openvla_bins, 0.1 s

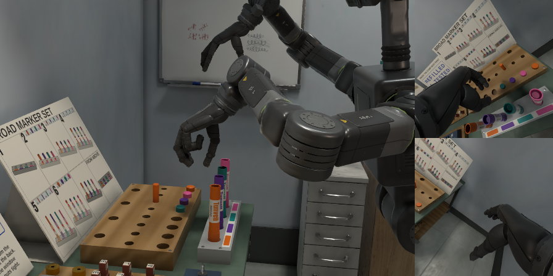R 51 -205 1591, -2 97 25, -100 -4 7, 96, tips 15 -12 123, 21 106 124, 4 106 125, -13 107 122, -28 104 102. L -21 50 1219, -3 97 23, 99 6 -13, 23, tips 15 -28 124, 24 -65 125, 6 -66 125, -10 -39 63, -22 -40 56. Base. Camera 481, 3 -97 -24

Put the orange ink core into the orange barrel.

128 128 128 128 128 128 255 128 128 128 128 128 128 128 128 128 128 128 128 128 128 128 115 130 140 128 128 128 62 128 128 128 128 128 128 128 128 128 128 128 128 128 128 128 128 128 128
